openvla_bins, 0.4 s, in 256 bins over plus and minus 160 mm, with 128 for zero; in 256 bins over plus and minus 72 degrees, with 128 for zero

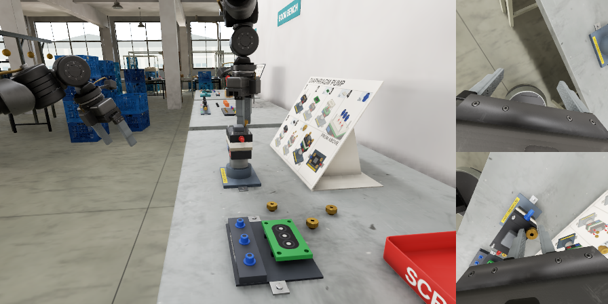R 46 -89 768, 2 95 30, 54 -26 80, 27. L -307 -32 759, 34 78 52, 80 5 -59, 110. Base. Camera 298, -2 -96 -29

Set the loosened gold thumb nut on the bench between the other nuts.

128 128 128 129 179 144 0 128 128 128 128 128 128 255 128 128 128
